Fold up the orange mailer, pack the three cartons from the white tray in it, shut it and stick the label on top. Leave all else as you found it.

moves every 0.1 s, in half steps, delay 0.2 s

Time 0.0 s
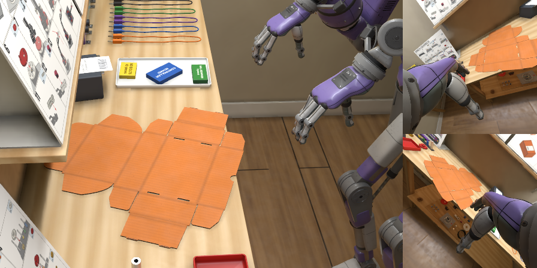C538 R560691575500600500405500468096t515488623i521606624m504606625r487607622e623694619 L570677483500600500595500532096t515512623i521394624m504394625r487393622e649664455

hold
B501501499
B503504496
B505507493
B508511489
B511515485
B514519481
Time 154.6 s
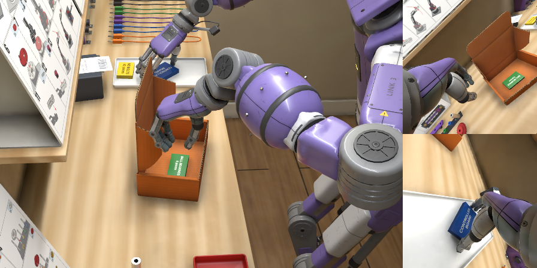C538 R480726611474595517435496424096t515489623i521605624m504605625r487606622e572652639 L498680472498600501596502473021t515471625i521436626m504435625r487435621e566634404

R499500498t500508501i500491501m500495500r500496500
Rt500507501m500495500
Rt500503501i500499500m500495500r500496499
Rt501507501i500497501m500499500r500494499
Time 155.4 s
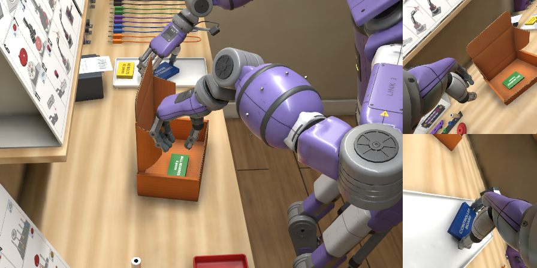C538 R480726611474595517435496424089t514495624i521598625m504600625r487596622e572652639 L498680472498600501596502473021t515471625i521436626m504435625r487435621e566634404

Rt502518501i499487501m500495500
Rt502520501
R500494500t502517501i500490501m500497500
R500484500t503514501i500492501m500498500
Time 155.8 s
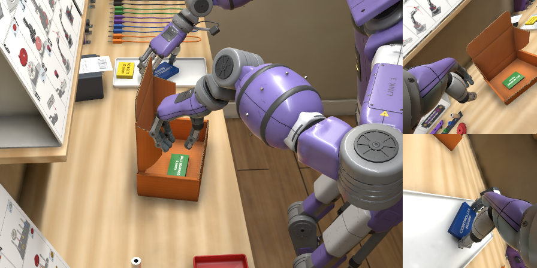C538 R480726611474595517435496424087t514497624i521598625m504599626r487593622e572652639 L498680472498600501596502473021t515471625i521436626m504435625r487435621e566634404

R500462500t502510501i500493501m500499500
R500448500t501507501i499494501m500499500
R500462500t499505501i500495501
R500486500t499504501m500499500
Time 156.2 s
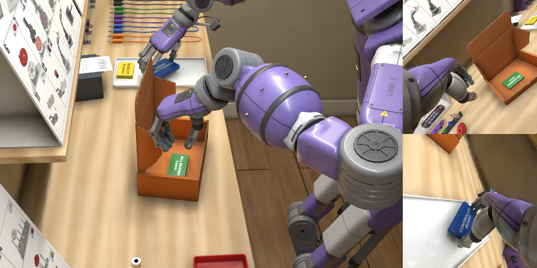C538 R480721611474595517435496424087t516497624i521599625m504600625r487593622e573650641 L498680472498600501596502473021t515471625i521436626m504435625r487435621e566634404

Rt499504501i500496501m500501500
Ri500495501m500499500
R503496495t500509501i499493501
R518476469500492500500t501512501i499491501m500497500
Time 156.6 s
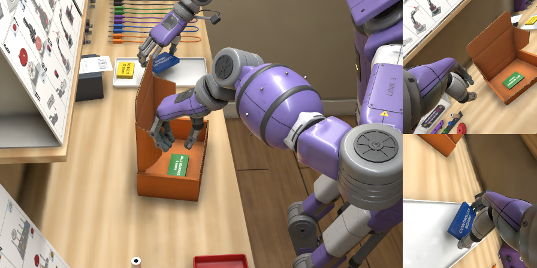C538 R480717611474595517435496424089t515495624i521599625m504600625r487593622e573647642 L498680472498600501596502473021t515471625i521436626m504435625r487435621e566634404

R535454443500482500500e510470515
R545448427500476500500t501511501i500492501e510468515
R550454420500476500500t500508501i500494501m500499500
R551470416499476498500t500506501i500495501
